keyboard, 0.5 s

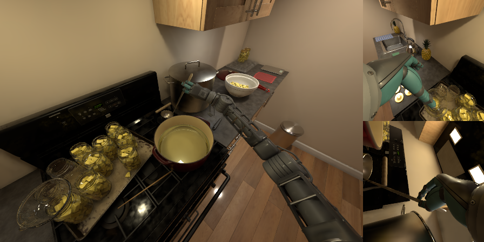R 23 357 600, -58 12 81, -69 -60 -40, 5, tips 17 39 124, 27 50 124, 3 69 126, -13 54 123. L -382 212 18, -17 86 49, 89 -7 44, 96, tips 15 12 123, 21 -106 124, 4 -106 125, -13 -107 122. Base. Head -21 46. Camera 608, 0 72 70, 100 0 0

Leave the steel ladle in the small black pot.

R> d8 f26 w5 k2 e2 j6 x5
